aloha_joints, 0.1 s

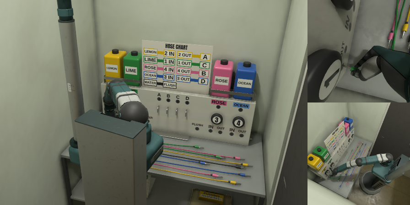R joints -44 89 41 29 153, 602 528 70, 38 75 -54, -6 -57 -82, 4, tips 17 29 124, 16 53 126, 6 45 62. Torso joints 820. Base. Camera -812 -524 1072, 80 40 -45, 45 -89 1
[-0.769, 1.553, 0.710, 0.501, 2.667, 0.05, 0.017, 0.029, 0.124, 0.016, 0.053, 0.126, 0.006, 0.045, 0.062, 0.820, 0.000, 0.000, 0.000]

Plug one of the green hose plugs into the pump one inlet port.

[-0.769, 1.556, 0.704, 0.501, 2.673, 0.00, 0.025, 0.064, 0.109, 0.023, 0.021, 0.108, 0.006, 0.045, 0.062, 0.820, 0.000, 0.000, 0.000]
